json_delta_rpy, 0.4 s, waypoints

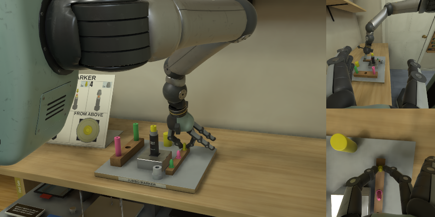R 650 -252 55, 36 -6 -93, -3 -100 6, 8, tips 0 -14 145, 23 100 132, 0 12 148, -23 100 132. L 494 150 310, -6 -100 -7, -99 7 -13, 126, tips 0 76 145, 23 -74 147, 0 -74 147, -23 -74 147. Camera -404 -415 519, 93 21 -29, 21 -98 -3

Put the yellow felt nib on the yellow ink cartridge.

{"right": {"position": {"x": 0.4, "y": 0.5, "z": 6.9}, "grip": 0.00, "thumb": {"thumb_x": 0.0, "thumb_y": 11.3, "thumb_z": -5.5}, "index": {"index_x": 0.0, "index_y": -8.1, "index_z": 6.0}, "middle": {"middle_x": 0.0, "middle_y": -16.6, "middle_z": -8.7}, "ring": {"ring_x": 0.0, "ring_y": -8.0, "ring_z": 6.6}}, "left": {"position": {"x": 0.0, "y": -0.1, "z": 0.0}}}
